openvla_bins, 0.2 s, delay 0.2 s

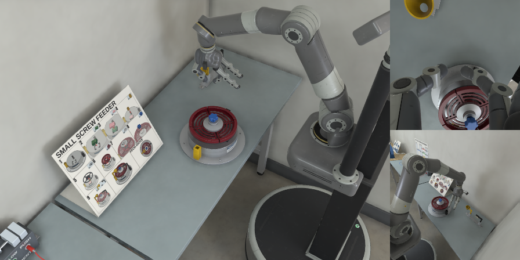R 65 -219 1880, 9 59 81, 96 16 -22, 21, tips 0 -25 175, 30 123 158, 0 20 177, -30 123 158. Base. Camera 1415, 0 -68 -74

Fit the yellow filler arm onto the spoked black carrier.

126 100 157 135 142 137 42 128 125 129 128 130 127 128 134 130 128 130 127 128 128 128
